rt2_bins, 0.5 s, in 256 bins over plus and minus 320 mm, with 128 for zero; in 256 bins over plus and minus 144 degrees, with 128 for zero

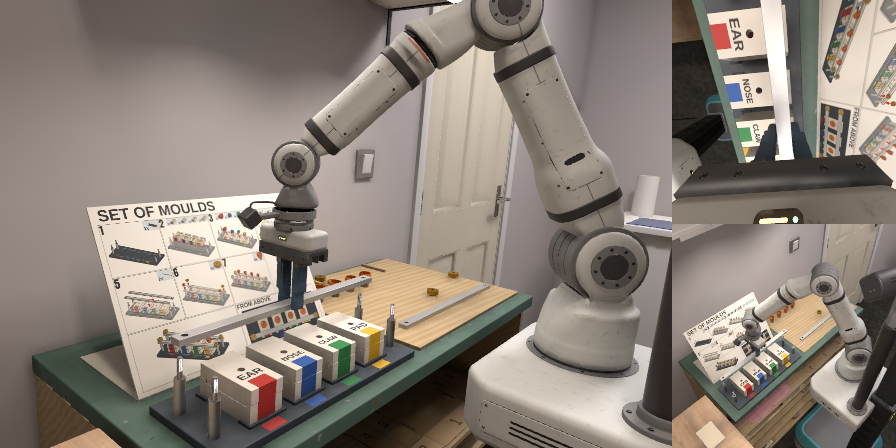R 434 295 1008, 0 -1 -100, 100 2 0, 19. Base. Camera -123 848 1286, 64 -75 -18, -75 -66 6

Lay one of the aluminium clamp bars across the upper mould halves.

0 128 130 124 128 128 128 230 128 128 128
